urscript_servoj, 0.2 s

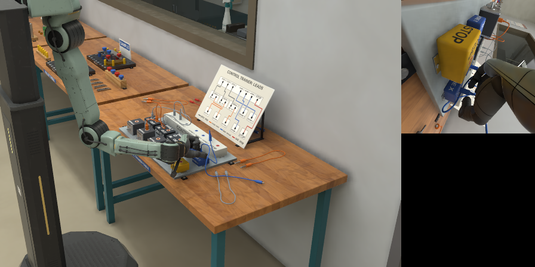R joints 54 7 87 73 -88 -162, 551 -247 63, 93 -10 -37, 10 99 -1, 14, tips 23 33 128, 23 79 130, 8 53 89, -13 48 79. Torso joints 615. Base. Camera -466 -1844 1078, 48 76 -44, 85 -53 1
servoj([0.9407, 0.1241, 1.5155, 1.2670, -1.5410, -2.8317])
rq_move(225)
set_thumb([0.023, 0.033, 0.128])
set_index([0.023, 0.079, 0.130])
set_middle([0.008, 0.053, 0.089])
set_ring([-0.013, 0.048, 0.079])
set_torso([0.615])
set_base([0.000, 0.000, 0.0000])

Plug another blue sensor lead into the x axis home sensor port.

servoj([0.9416, 0.1217, 1.5292, 1.2670, -1.5451, -2.8217])
set_thumb([0.022, 0.034, 0.128])
set_index([0.023, 0.080, 0.130])
set_middle([0.008, 0.052, 0.089])
set_base([0.000, 0.000, -0.0004])
